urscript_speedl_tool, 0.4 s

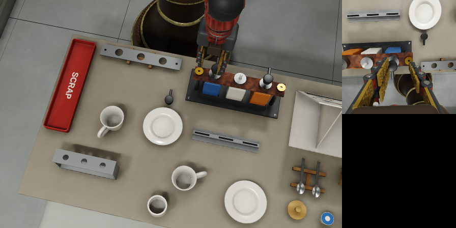R 115 1004 518, -1 100 -1, -98 -1 21, 43. Camera 1221, 0 94 34, 100 0 0

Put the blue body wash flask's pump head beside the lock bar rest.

speedl(in_tool([-0.016, -0.032, 0.049, 0.00, 0.00, 0.00]), a=5)
rq_move(172)
